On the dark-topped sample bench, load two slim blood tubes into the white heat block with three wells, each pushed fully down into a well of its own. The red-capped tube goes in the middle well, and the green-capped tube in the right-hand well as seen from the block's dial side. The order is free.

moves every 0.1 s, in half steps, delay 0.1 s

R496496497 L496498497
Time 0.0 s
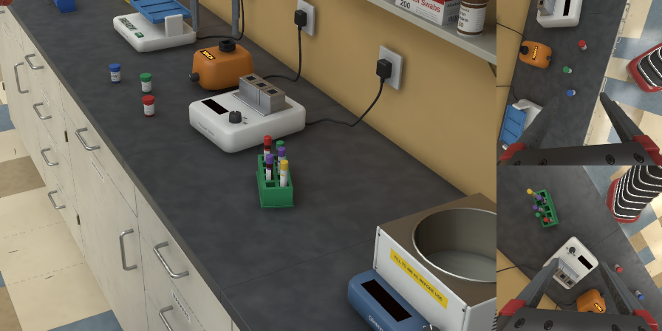C531 R478652656500600500404500527080e429590656 L381664736542591500437529428080e322622702

R499500494
R503504490498496500500
R513512482496488497500e513518496 Le499500506
R520522473494476497500e519526493
R527530463492460497500e524540487 Le499500506
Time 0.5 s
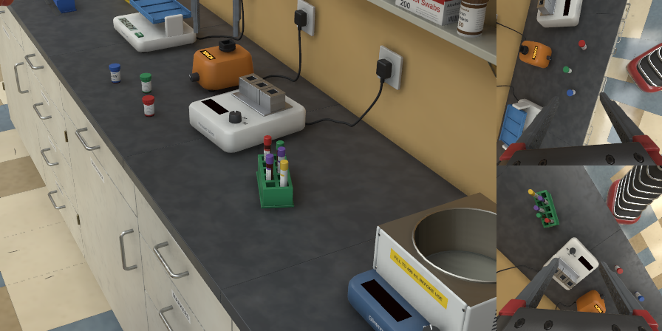C531 R479654655500600498403500524080e431592655 L380664736542591500437529428080e322622702

R532538458492444497500e527546484 Le499500506
R535542454492434499500e527546482 Le497500504
R535544454492428499500
R533546454492428499500
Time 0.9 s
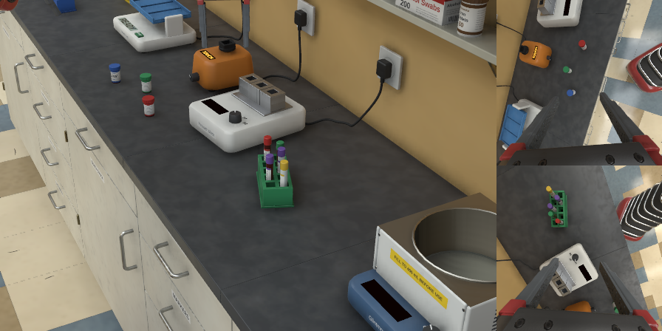C531 R484659649502600495400502499080e434597653 L381664736542591500437529428080e322622702

R532548456492428499460
R534550458492428497460
R534552460494428497460
R534554460492428497469
